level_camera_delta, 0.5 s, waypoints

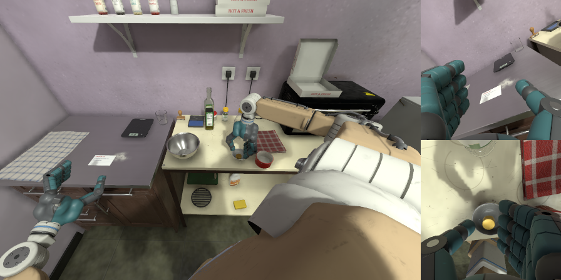R 165 569 556, -1 100 1, 98 1 -18, 43, tips 0 -44 180, 43 25 184, 14 25 184, -14 25 184, -43 25 184. L -508 508 338, -8 4 100, 84 54 5, 95, tips 0 62 180, 43 -59 183, 14 -59 183, -14 -59 183, -43 -59 183. Camera 641, 0 68 74, 100 0 0

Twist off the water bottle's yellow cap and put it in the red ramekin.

R494415543505507495528t500492500i500519500m500519500r500519500l500519500 L500500499500500500501t500499500i500500499m500500499r500500499l500500499
